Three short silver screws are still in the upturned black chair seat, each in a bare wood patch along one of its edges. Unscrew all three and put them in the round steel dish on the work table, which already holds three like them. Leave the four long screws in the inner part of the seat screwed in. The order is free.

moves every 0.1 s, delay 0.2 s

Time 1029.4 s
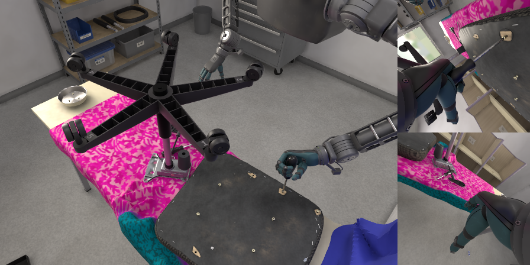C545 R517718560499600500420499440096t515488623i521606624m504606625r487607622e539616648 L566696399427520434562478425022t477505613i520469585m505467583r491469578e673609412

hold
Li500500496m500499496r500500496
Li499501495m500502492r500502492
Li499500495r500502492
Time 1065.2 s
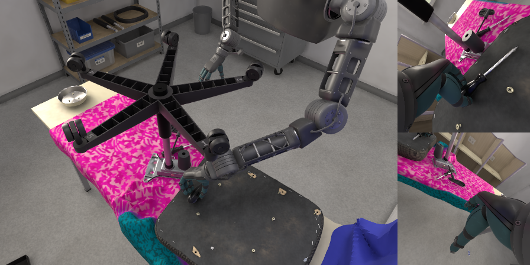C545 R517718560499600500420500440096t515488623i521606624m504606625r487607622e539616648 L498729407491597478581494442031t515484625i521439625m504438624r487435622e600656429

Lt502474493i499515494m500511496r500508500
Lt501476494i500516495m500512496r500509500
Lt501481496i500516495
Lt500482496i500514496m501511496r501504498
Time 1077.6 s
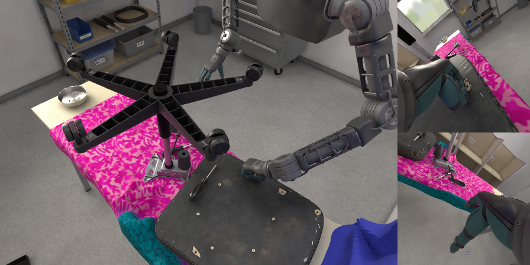C545 R517718560499600500420499440096t515488623i521606624m504606625r487607622e539616648 L552734426493600506576509436000t518465606i520447607m506457566r490459559e648657434

hold
L500498500
L500495500
L500492500t500496498i500504499
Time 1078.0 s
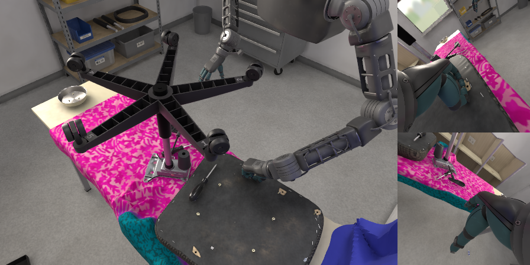C545 R517718560499600500420499440096t515488623i521606624m504606625r487607622e539616648 L552734426493600506576509436000t518465606i520447607m506456564r490458557e648657434

L500491500
L500490500
L500490500
L500493500
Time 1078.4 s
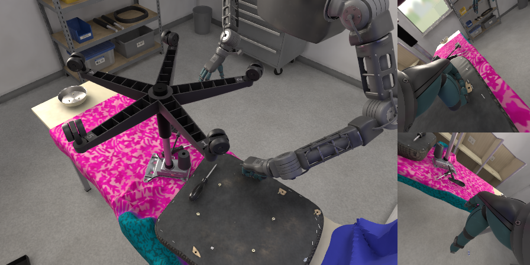C545 R517718560499600500420499440096t515488623i521606624m504606625r487607622e539616648 L552731426493600506576509436000t518465606i519449607m506456564r490458557e649656433

L500497500
hold
hold
L506493506500495500500
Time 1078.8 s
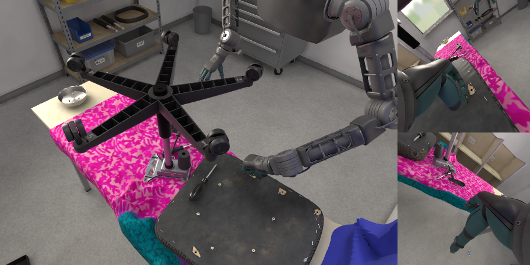C545 R517718560499600500420500440096t515488623i521606624m504606625r487607622e539616648 L552728426493600506576509436000t518465606i519449608m506456564r490458557e650655432

L512486512499489500500
L516486516499485500500
L516489516500483500500
L515492516501482500500
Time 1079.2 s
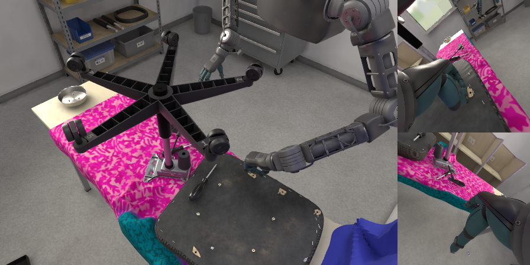C545 R517718560499600500420500440096t515488623i521606624m504606625r487607622e539616648 L554725428493600505581509442000t518465606i519448608m506456564r490458557e656653434

L514495516500482500500
L514497516500482500500e523498534
L514497516500482500500
L514497516500482500500
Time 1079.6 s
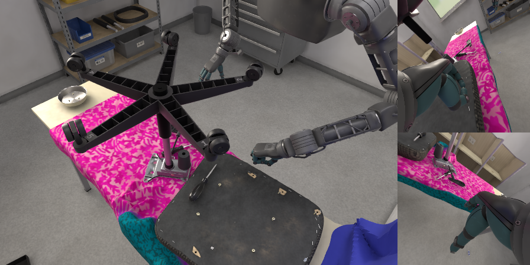C545 R517718560499600500420500440096t515488623i521606624m504606625r487607622e539616648 L561721435492600503593508465000t518465606i519449608m506456564r490458557e668650442

L514496515500482500500
L514496514500482501500
L514497515500482500500
L514497516500482500500
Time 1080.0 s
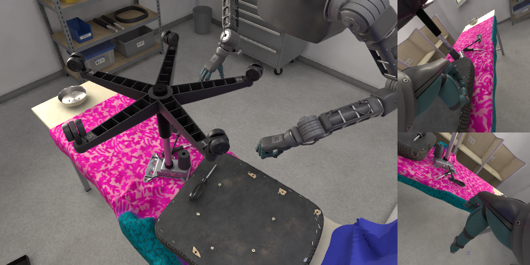C545 R517718560499600500420500440096t515488623i521606624m504606625r487607622e539616648 L567720441491600501599509491000t518465606i519449608m506456564r490458557e676649461

L513497515500483500500
L511497512500486500500
L508498507500490500500
L504499503500494500500e499496516
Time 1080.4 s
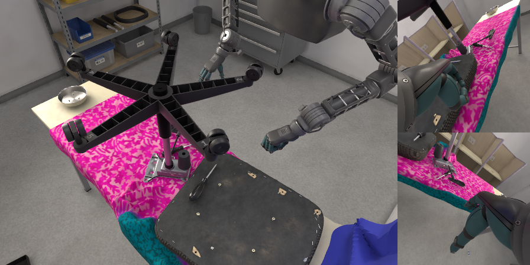C545 R517718560499600500420500440096t515488623i521606624m504606625r487607622e539616648 L573718447491600499598509518000t518465606i519448608m506456564r490458557e678646485

hold
hold
hold
hold
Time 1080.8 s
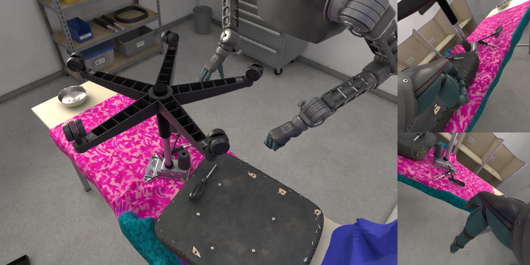C545 R517718560499600500420500440096t515488623i521606624m504606625r487607622e539616648 L575717449491600498596509528000t518465606i519448608m506456564r490458557e678644494

B501497500
B502493500
L499500501 B502488500
B502482500
B504477500
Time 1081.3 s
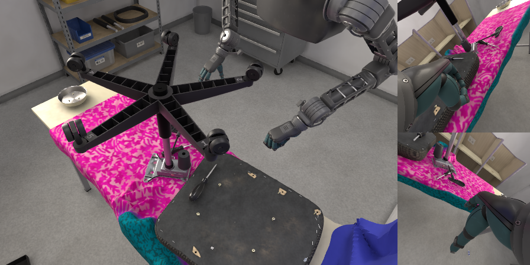C545 R516719561499600500420499440096t515488623i521606624m504606625r487607622e538616649 L574717450492600498596509528000t518465606i519448608m506456564r490458557e677644495

B505472500
B505467500
B506462500
B507458499
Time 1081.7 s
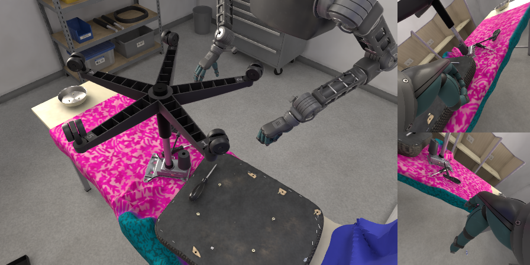C545 R509718567499600500420499440096t515488623i521606624m504606625r487607622e531616656 L567717456491600498596509528000t518465606i519448608m506456564r490458557e670644501

B507454499
B508450500
B509446500
B509443500
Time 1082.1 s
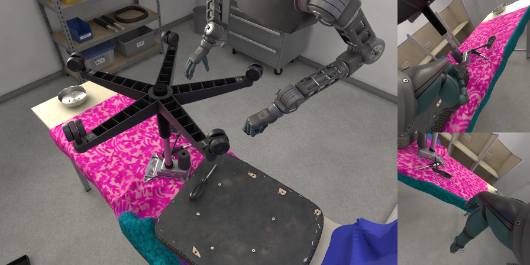C545 R497718580499600500420499440096t515488623i521606624m504606625r487607622e518616668 L554717469491600498596509527000t518465606i519448608m506456564r490458557e657644514

B510440499
B511437499
B511434500
B511431500
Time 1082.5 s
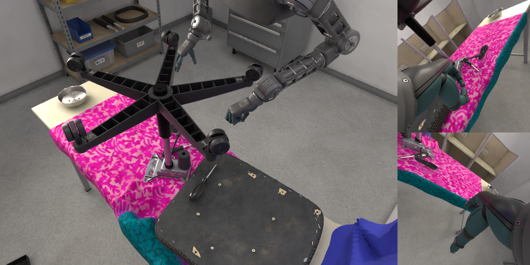C545 R481718595499600500420500440096t515488623i521606624m504606625r487607622e501616686 L539717484491600498596509527000t518465606i519448608m506456564r490458557e640644531

B511429500
B512428499
B512427499
B512426499
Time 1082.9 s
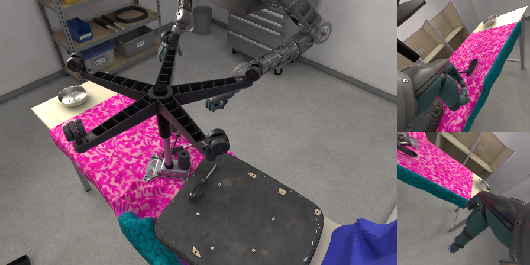C545 R458718619499600500420500441096t515488623i521606624m504606625r487607622e480616707 L515717507491600498596509527000t518465606i519448608m506456564r490458557e618644551

B513426500
B513426500
B512426500
B512426499
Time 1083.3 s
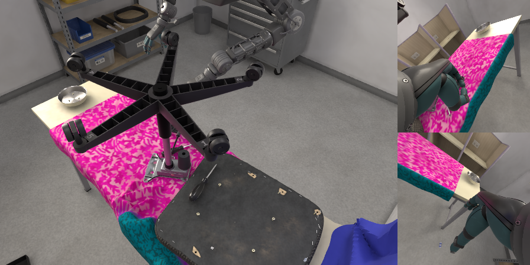C545 R435718641499600500420500441096t515488623i521606624m504606625r487607622e457616729 L492717530491600498596509527000t518465606i519448608m506456564r490458557e595644574

B512427499
B512429500
B512431500
B511432500
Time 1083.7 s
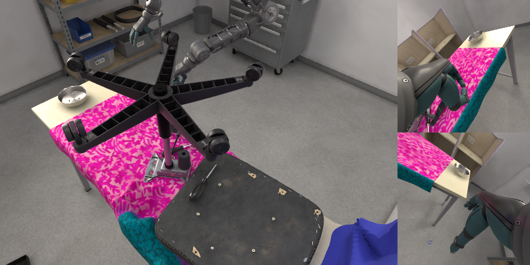C545 R412718664499600500419499441096t515488623i521606624m504606625r487607622e434616752 L469717552491600498596509527000t518465606i519448608m506456564r490458557e572644596

B511434499
B511438499
B510441500
B509444500
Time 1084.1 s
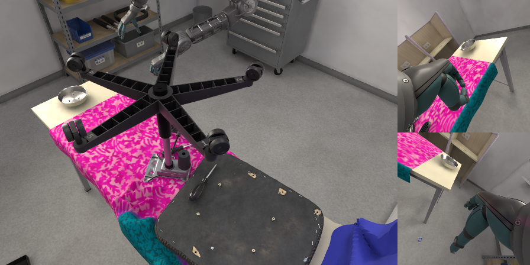C545 R393718682499600500419499441096t515488623i521606624m504606625r487607622e413616772 L450717570491600498596509527000t518465606i519448608m506456564r490458557e551644617

B509448500
B508452499
B507456500
B507460500
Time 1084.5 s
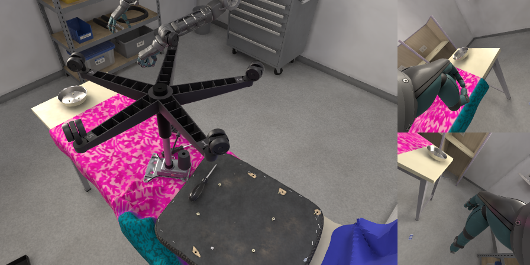C545 R375718700499600500419500441096t515488623i521606624m504606625r487607622e395616790 L432717588491600498596509527000t518465606i519448608m506456564r490458557e533644634

B507464500
B505469499
B504474500
B504479500
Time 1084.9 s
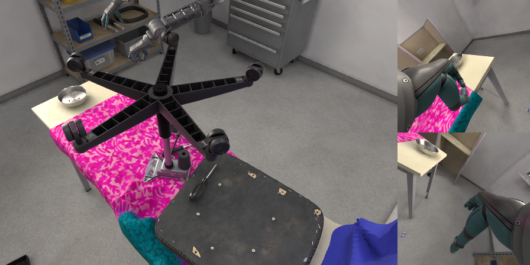C545 R360718714499600500419499441096t515488623i521606624m504606625r487607622e382616802 L417717603491600498596509527000t518465606i519448608m506456564r490458557e520644646

B503484500
B502490500
B501495500
hold
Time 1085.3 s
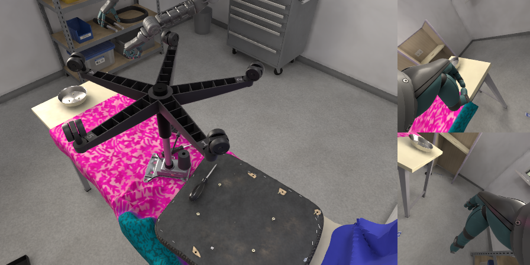C545 R353718721499600500419499441096t515488623i521606624m504606625r487607622e376616809 L410717609491600498596509527000t518465606i519448608m506456564r490458557e513644653

hold
hold
hold
hold
